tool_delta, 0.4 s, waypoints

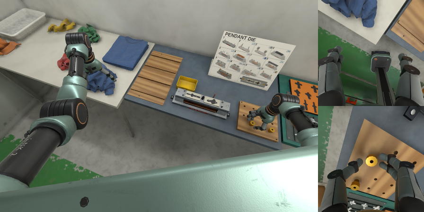R 550 756 323, 0 100 0, -16 0 99, 37, tips 0 -28 146, 12 26 147, -12 27 147. L -319 588 497, 0 100 0, 99 0 14, 126, tips 0 75 145, 12 -74 147, -12 -74 147. Base. Camera 807, 0 87 50, 100 0 0

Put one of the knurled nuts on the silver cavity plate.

R500500504500500500494t500505500i500495500m500495500 L500500500500500500500 B500500500
